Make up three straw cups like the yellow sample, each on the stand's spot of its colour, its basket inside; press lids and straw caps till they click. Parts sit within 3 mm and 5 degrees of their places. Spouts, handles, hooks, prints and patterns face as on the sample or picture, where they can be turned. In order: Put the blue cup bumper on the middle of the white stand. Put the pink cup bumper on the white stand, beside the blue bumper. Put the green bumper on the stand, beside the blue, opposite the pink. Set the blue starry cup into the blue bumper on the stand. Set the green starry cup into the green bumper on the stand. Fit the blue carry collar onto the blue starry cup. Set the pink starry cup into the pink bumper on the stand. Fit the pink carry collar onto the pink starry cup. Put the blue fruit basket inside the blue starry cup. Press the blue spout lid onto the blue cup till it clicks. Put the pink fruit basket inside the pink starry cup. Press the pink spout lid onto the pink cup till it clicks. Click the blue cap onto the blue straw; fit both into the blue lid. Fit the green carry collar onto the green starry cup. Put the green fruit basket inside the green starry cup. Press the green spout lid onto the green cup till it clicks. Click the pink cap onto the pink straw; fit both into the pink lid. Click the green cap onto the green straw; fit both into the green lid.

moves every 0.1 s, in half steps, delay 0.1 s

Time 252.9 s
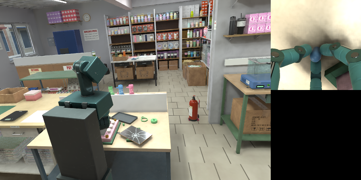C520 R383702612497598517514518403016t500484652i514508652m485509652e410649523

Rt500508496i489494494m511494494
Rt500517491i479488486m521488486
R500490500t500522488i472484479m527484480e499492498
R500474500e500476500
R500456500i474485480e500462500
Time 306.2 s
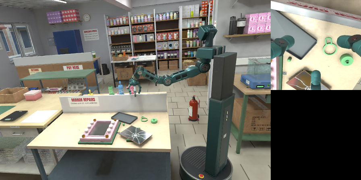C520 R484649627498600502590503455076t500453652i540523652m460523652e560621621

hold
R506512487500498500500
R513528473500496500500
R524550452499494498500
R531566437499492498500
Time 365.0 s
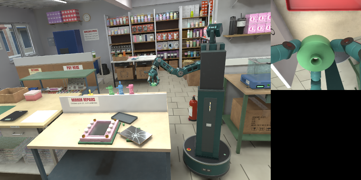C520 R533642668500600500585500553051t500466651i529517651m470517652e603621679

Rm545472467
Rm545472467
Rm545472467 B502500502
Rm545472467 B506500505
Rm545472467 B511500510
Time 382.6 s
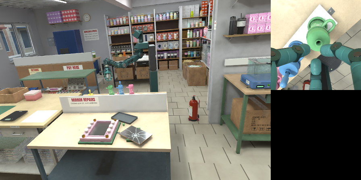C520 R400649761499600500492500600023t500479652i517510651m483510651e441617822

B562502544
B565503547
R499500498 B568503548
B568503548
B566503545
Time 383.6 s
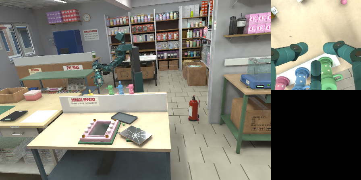C520 R380650718500600500462500592029t500477652i519511652m480511652e402617790

R501498504 B513501508
hold
hold
hold
hold
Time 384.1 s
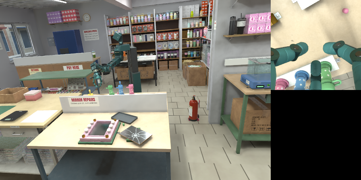C520 R379650714499600500459500591029t500477652i519511652m480511652e398617786

hold
hold
hold
hold
B500500501
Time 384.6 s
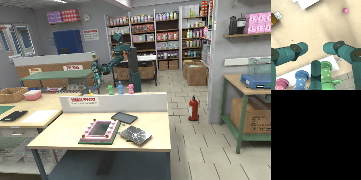C520 R379650714499600500459500591029t500477652i519511652m480511652e398617786

B500500506
B501500515
B502500527
R504500499 B503500537
B503500547
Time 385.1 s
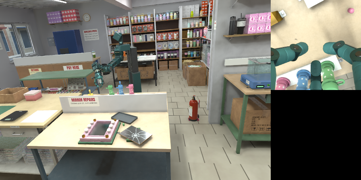C520 R385650711499600500455500589029t500477652i519511652m480511652e401617783

B503500555
R502500499 B504500563
B504500569
B505500574
B505500579
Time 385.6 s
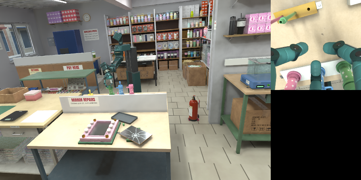C520 R417650700500600500438500578029t500477652i519511652m480511652e418617774

R502500499 B505500582
B505501583
B505501583
B505501581
B505501578
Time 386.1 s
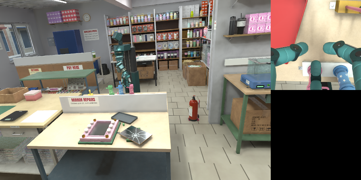C520 R466650695500600499418500557029t500477652i519511652m480511652e445617766

B504501574
B504501568
B504501562
R498498501 B503501554
B502501545
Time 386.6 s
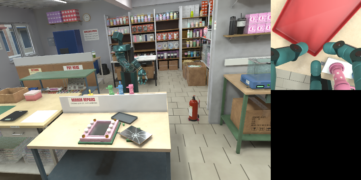C520 R509650704500600499406500533029t500477652i519511652m480511652e470617767

B502500535
R496500501 B502500525
R496500500 B501500514
R495500498
hold
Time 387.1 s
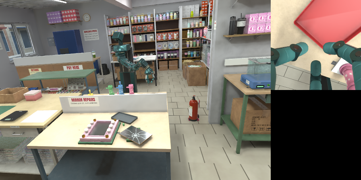C520 R526650711500600499402500522029t500477652i519511652m480511652e480617769

hold
hold
hold
R481500495500504500500
R457500489500510500500
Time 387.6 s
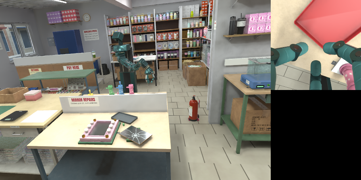C520 R526650711500600499402500522029t500477652i519511652m480511652e480617769

R424500480500518500500
R400498474500524500500
R382500472500528500500
R376500473500530500500
R373500476502532499500
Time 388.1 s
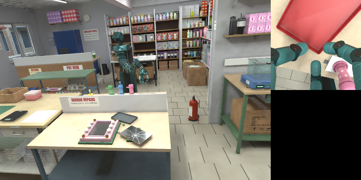C520 R505649706500600499407500538029t500477652i519511652m480511652e469625767

R374498480503532501500
R374498484501530502500
R375498486501530502500
R372498489500532500500
R372500491500532500500
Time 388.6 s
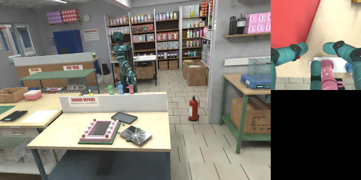C520 R472649700500600500422500562029t500477652i519511652m480511652e451630764

R372500496501532502500
R373498499501532502500
R373500504500530500500
R374504506500530500500
R375510509501530502500
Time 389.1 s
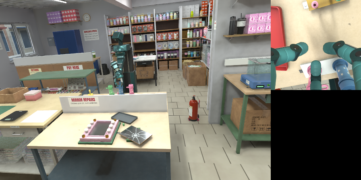C520 R439649699500600500443500582029t500477652i519511652m480511652e433633765

R376518511501532502500
R377526515500532500500
R376530518500530500500
R377530521500530500500
R381530524501530502500
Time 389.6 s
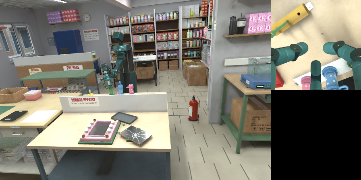C520 R406654703500600500468500595029t500477652i519511652m480511652e417635770

R380532529499530503500
R381532531499528503500
R386538533500528500500
R393548533500526500500
R407570531500524500500
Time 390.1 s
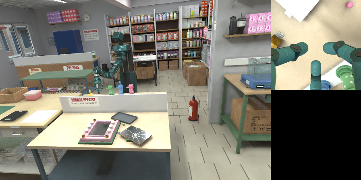C520 R375663710500600500494500600029t500477652i519511652m480511652e403637777

R419588529501520502500
R433598526501516502500
R442592522498514501500
R459576516498510501500
R476552509499506503500
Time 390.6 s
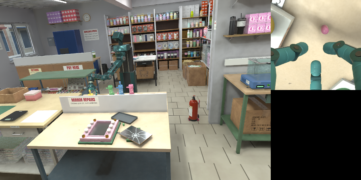C520 R354685718501600501512499599029t500477652i519511652m480511652e396642785

R491528504
hold
R502500499500500500500
R500498500
hold
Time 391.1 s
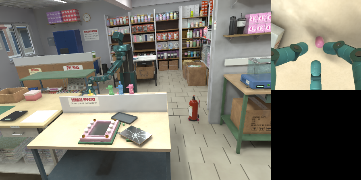C520 R351692719500600500515500599029t500477652i519511652m480511652e395643787

hold
hold
R498516505
R495532510
R495542510
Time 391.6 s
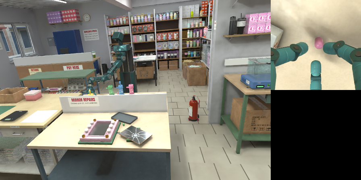C520 R350694720500600500515500599029t500477652i519511652m480511652e395643787

R498538505t500502500i498499500m502499500
R501534502t500504500i496498500m504498500
R500524500t500504500m504497500
R502512499t500504500i496498500m504497500
Rt500504500i496498500m505497500
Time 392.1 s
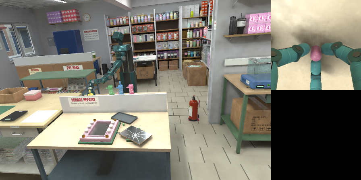C520 R350702721500600500515500599021t500481652i516509652m484509653e395645788

R500500500t500504500i496498500
Rt500504500i496497500m505497500
Rt500503498i495497497m505497497
Rt500512494i484491490m516491490
R500498500t500521488i474485480m527485480
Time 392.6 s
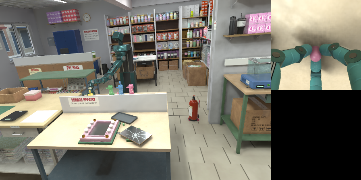C520 R350702721500600500515500599013t500484652i513508653m487507653e395645788

R504480499t500531479i463479466m537479466
R509458496t500534474i460477459m540477459
R529432487498496501500t500535474i461477460
R549414477500494500500
R567406468500490500500t500534475i461477461
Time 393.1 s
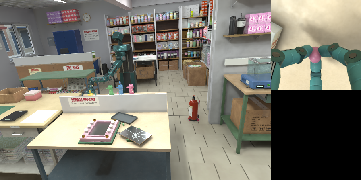C520 R354692719500600499513501599009t500486651i511506651m489506651e396646788

R576406464500488500500
R583410464502488499500
R586412463502488499500
R593422458502486499500
R601438455501486497500
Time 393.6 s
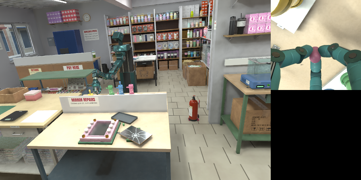C520 R375668709499600500503500600009t500486651i511506651m489506651e404641780

R606450453499486498500
R610456451500484500500
R612460453500482500500
R612460453500484500500
R612462451499484498500
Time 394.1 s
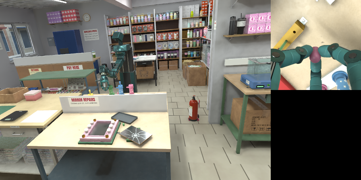C520 R403656697500600500488500599009t500486651i511506651m489506651e416634769

R612466451499484498500
R609482454500486500500
R603496456500488500500
R579510465500490500500
R552516478499492498500
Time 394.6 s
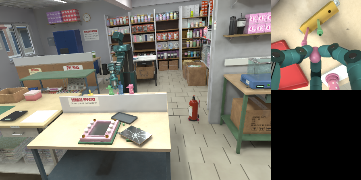C520 R431651685500600501476499597009t500486651i511506651m489506651e432622761

R524514489
hold
R498500501
hold
R501502502
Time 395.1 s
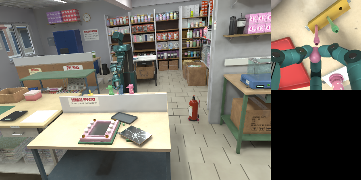C520 R436653683501600500473500596009t500486651i511506651m489506651e435620760

R498508501t500534474i462477461m538477460
R494514502i462477461m538477460
R494518502i462476461m538477460
R496520501500502500500i462476461m538477460
R498518501i462476462m538477461
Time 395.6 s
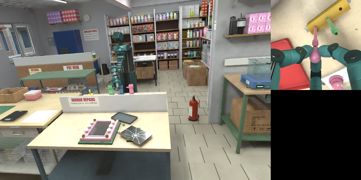C520 R435656683501600500473500596009t500486651i511506651m490506651e435623761

R500518500i462476462m538477461
R500516500i462476462m538477461
R500516500i462476461m538477460
R500514500i462476461m538477460
R500514500i462476462m538476461
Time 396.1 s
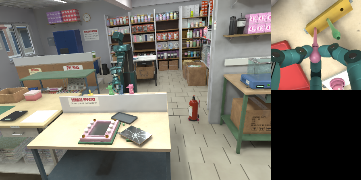C520 R435661683501600501474500597009t500486651i511506651m490506651e435625762

R500520500i462476462m538476461
R500528500i462476462m538476461
R501540502i462476462m538476461
R501548502i462476462m538476461
R500548500t500534476i461478461m539478460
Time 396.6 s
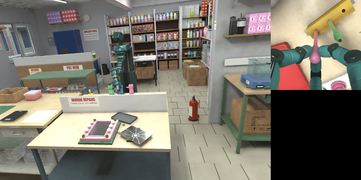C520 R435662683501600498474502597009t500486650i511506650m490506650e435626762

hold
hold
R499546503
hold
hold
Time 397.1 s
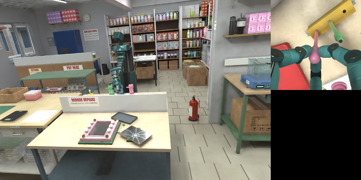C520 R435662683501600497474503597009t500485651i510506650m490506650e435627763

R499528503
R499512503
R499496498
R499484498
R501482502
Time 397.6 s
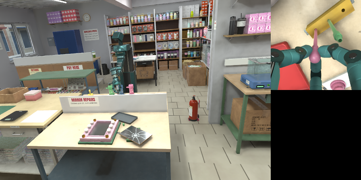C520 R435662683501600500474500597009t500485651i511506650m490506650e435626762

hold
hold
hold
hold
hold
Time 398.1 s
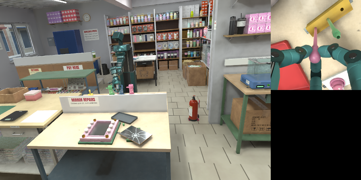C520 R435660683501600500474500597009t500485651i511506650m490506650e435625762

hold
hold
R498478501
R498454501
R500420500
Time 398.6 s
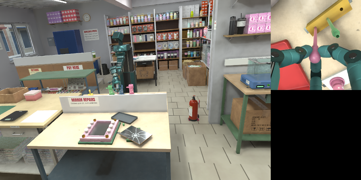C520 R435657683501600500474500597009t500485651i511506650m490506650e435624762

R500396504500502500500
R501382513494508500500
R499384524488514502500
R493388531481514507500
R484392536479512512500
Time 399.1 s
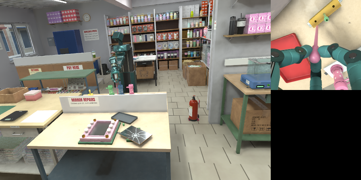C520 R435630686499600494481506598009t500485651i511506650m490506650e435614759

R476410548475516518500
R469432565471524520500
R466460584469534518500
R463478598465542515500
R465490610463546510500
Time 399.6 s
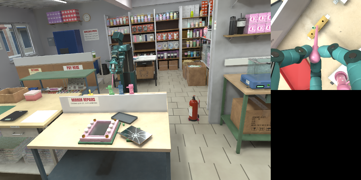C520 R427611702481593470499530595009t500485651i511506650m490506650e438621761

R469494615463546504500
R475498597470538501500
R482500571479528502500
R490502540490516502500
R495502515
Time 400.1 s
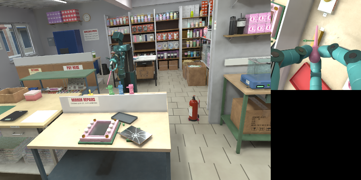C520 R420609725466582453527556579009t500485651i511506650m490506650e444637767

hold
hold
R500500500500502500500
hold
hold
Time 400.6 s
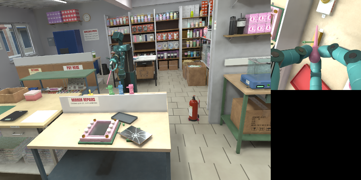C520 R420609726465582454528556578009t500485651i511506650m490506650e445638767

hold
B498500505
B494500513
B488500524
B483500533
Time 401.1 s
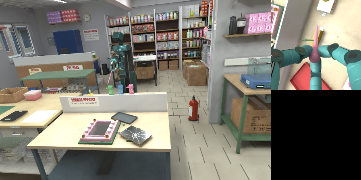C520 R423610727466582453527556579009t500485651i511506650m490506650e446638768

R504496505 B479499543
B475499552
R503500501 B471498559
B468498564
R501498504498498501500 B465498570
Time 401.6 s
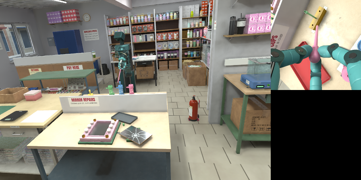C520 R450609737475582448512556582009t500485651i511506650m490506650e464638781

B462497575
B460497580
R501500502 B459497582
B459497582
B459497584
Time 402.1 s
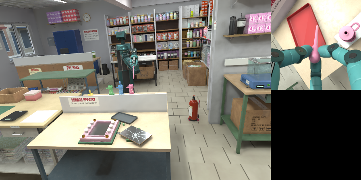C520 R488609764491581442488556582009t500485651i511506650m490506650e488638809

B459496583
B459497581
B461497577
B463497573
B466497569
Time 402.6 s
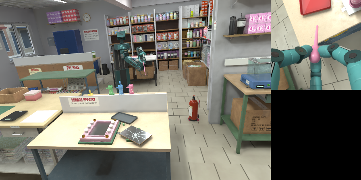C520 R518609802508581442464557574009t500485651i511506650m490506650e505638845

R499500496502500499500 B469498561
B473498553
B476498546
R499502496 B480499539
B485499529
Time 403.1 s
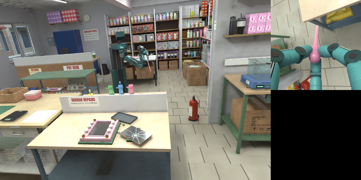C520 R531609833520582446450556566009t500485651i511506650m490506650e510638874

R499500496 B491499520
B495499511
R502502493
R500502496
hold
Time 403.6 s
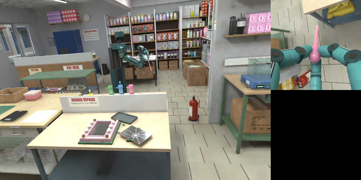C520 R533609839523582447447556563009t500485651i511506650m490506650e510638882

hold
R497500499 B500500500
R492500484503502501500
R482500464505504502500
R469498437504508505500
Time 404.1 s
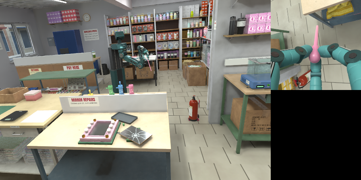C520 R532609837522582448447555565009t500485651i511506650m490506650e509638880

R456496414505508507500
R443498402506508510500
R435502398509508512500
R430506401511508513500
R427508404515506511500
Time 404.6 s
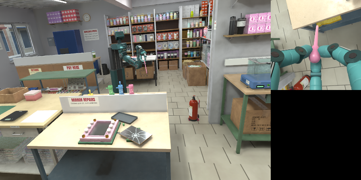C520 R518609814511587452448546572009t500485651i511506650m490506650e499633863

R422514408517506511500
R420516413519506510500
R421516421520504507500
R423512427519504505500
R419510424520506503500
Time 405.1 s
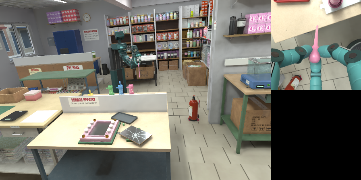C520 R498614792500595468448528581009t500485651i511506650m490506650e480627845

R413510420520508501500
R407510420520508497500
R406510423521510494500
R407512431522510491500
R411514442521510492500
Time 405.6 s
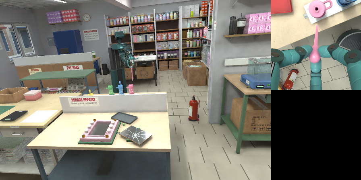C520 R474617772500599488455511588009t500485651i511506650m490506650e461615835

R433518459514506497500
R458520475506502500500
R483514489
R497506497
hold
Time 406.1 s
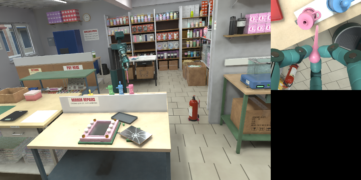C520 R461621764503600497458504591009t500485651i511506650m490506650e449607832

hold
hold
R506500493
R513500489
R518500485
